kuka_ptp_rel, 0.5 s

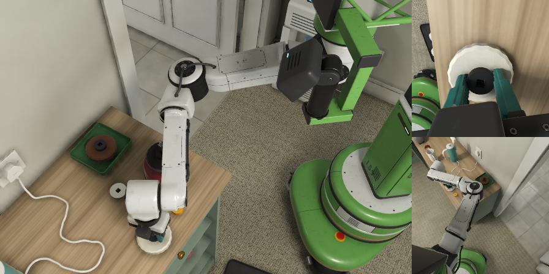R joints 12 79 -94 94 79 -87 20, 836 276 37, 0 0 -100, 89 -45 0, 37. Torso joints 438. Base. Camera 748 694 1080, -8 -56 -82, -99 14 0

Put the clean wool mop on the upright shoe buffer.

PTP_REL {A1 0.23, A2 0.69, A3 0.88, A4 0.69, A5 0.72, A6 -0.88, A7 0.25}
GRIP(0.0)
